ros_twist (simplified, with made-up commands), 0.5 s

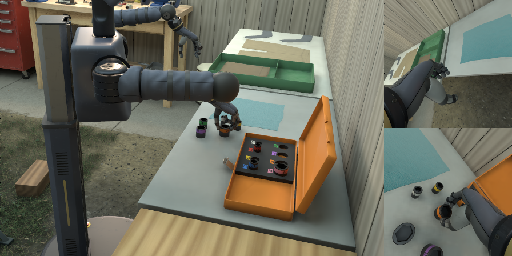R 506 20 38, 0 -1 -100, 99 -10 0, 34, tips 15 21 124, 24 71 126, 6 69 125, -10 40 64, -21 39 58. L 435 470 204, 1 -1 -100, -100 -6 -1, 60, tips 15 -9 124, 21 -84 126, 4 -85 125, -12 -85 122, -28 -87 109. Base. Camera 73 -1358 726, 19 88 -44, 98 -19 5

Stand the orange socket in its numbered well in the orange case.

right_twist: {linear: {x: 0.018, y: -0.032, z: 0.113}, angular: {x: 0.00, y: 0.00, z: 0.00}}
right_gripper: {position: 0.018}
right_thumb: {thumb_x: 0.001, thumb_y: 0.002, thumb_z: 0.001}
right_index: {index_x: 0.001, index_y: -0.005, index_z: 0.000}
right_middle: {middle_x: 0.000, middle_y: -0.004, middle_z: 0.000}
right_ring: {ring_x: 0.000, ring_y: 0.000, ring_z: -0.007}
right_little: {little_x: -0.001, little_y: 0.002, little_z: -0.006}
left_twist: {linear: {x: 0.003, y: -0.003, z: 0.000}, angular: {x: 0.00, y: 0.00, z: 0.00}}
left_gripper: {position: 0.060}
left_thumb: {thumb_x: 0.000, thumb_y: 0.000, thumb_z: 0.000}
left_index: {index_x: 0.000, index_y: 0.000, index_z: 0.000}
left_middle: {middle_x: 0.000, middle_y: 0.000, middle_z: 0.000}
left_ring: {ring_x: 0.000, ring_y: 0.000, ring_z: 0.000}
left_little: {little_x: 0.000, little_y: 0.000, little_z: 0.000}
cmd_vel: {linear: {x: 0.000, y: 0.000}, angular: {z: 0.000}}
